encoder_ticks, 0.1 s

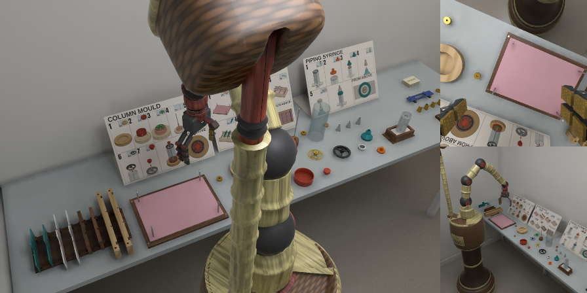R joints 28 10 29 102 0 40 -28, 483 -236 293, 0 0 -100, 0 100 0, 132. Torso joints 423. Base. Camera -242 514 1317, 46 -55 -69, -77 -64 0
2364,2157,2379,3203,2049,2500,1731,132,423,0,0,2048

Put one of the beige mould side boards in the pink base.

2349,2162,2382,3201,2049,2495,1752,92,423,0,0,2048
